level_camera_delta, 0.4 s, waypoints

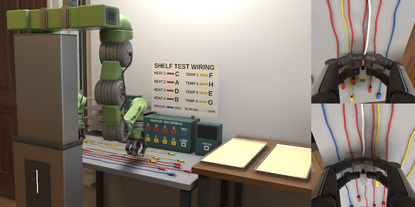R -95 519 1700, -5 100 -7, 54 8 83, 0, tips 18 -8 130, 18 5 131, -18 14 129, -18 -14 130. L -447 520 1896, -6 100 -7, -49 -9 -87, 0, tips 19 8 130, 18 -5 130, -18 -14 130, -18 14 130. Base. Camera 1351, 0 14 99, 100 -1 0

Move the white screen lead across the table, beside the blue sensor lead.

R499500499500500500501t500509494i500485490m500487494r500514492 L499500499t500491494i500514491m500513493r500487493 B488501500
